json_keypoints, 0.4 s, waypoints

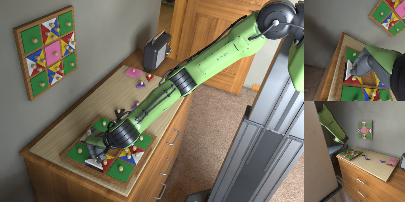R 386 -557 68, -1 -3 -100, -27 -96 3, 3, tips 15 34 125, 16 59 126, 6 44 72, -10 40 64. Base. Camera 879 -203 802, -74 -27 -61, -42 90 11
{"arm": {"points": [387.1, -553.6, 187.9, 388.6, -545.7, 67.7, 382.5, -567.7, 68.3], "thumb": [15.0, 33.7, 124.8], "index": [15.6, 59.3, 125.9], "middle": [6.1, 43.6, 72.2], "ring": [-10.1, 40.1, 64.2]}, "base": [0.0, 0.0, 0.000]}

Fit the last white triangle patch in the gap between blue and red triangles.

{"arm": {"points": [386.4, -554.7, 170.4, 389.1, -546.5, 50.2, 384.0, -565.8, 50.5], "thumb": [15.1, 35.9, 124.1], "index": [15.8, 57.6, 125.1], "middle": [6.1, 43.5, 72.4], "ring": [-10.1, 40.1, 64.6]}, "base": [-0.1, 0.0, 0.000]}
